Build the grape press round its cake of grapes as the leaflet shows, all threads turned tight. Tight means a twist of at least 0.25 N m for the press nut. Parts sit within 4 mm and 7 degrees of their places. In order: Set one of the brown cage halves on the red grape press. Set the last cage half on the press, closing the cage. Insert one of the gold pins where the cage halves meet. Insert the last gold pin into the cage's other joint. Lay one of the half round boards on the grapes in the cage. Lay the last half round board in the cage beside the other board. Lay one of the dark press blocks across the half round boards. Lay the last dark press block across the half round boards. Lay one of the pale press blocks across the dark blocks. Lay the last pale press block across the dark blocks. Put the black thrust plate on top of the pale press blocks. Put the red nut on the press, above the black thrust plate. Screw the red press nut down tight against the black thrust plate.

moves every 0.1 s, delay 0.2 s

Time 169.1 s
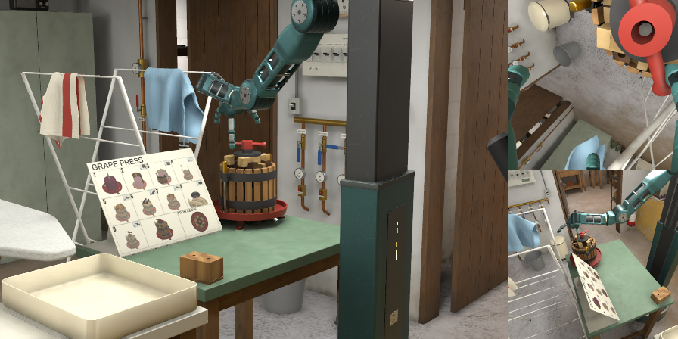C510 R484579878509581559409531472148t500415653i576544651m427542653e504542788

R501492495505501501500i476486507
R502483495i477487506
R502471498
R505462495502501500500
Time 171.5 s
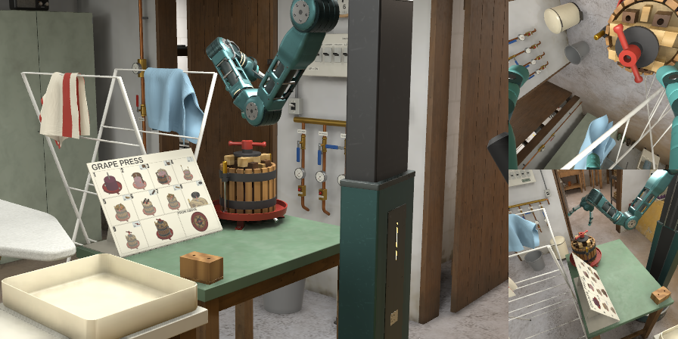C510 R496549853509577563408531476148t500415653i572542653m427542653e508553776

hold
hold
hold
hold
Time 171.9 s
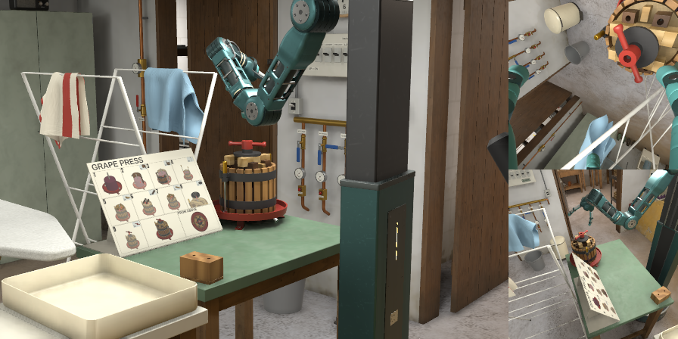C510 R496549853509577563408531476148t500415653i572542653m427542653e508553776

done
